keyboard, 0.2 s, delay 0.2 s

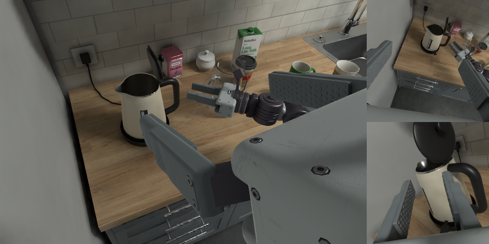R 36 508 578, -95 -1 31, 31 15 94, 42. L 36 137 137, -40 51 77, 89 0 46, 104. Camera 747, 2 75 66, 100 -3 0

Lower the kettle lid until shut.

R> a2 r27 w22 k7 q3 x3
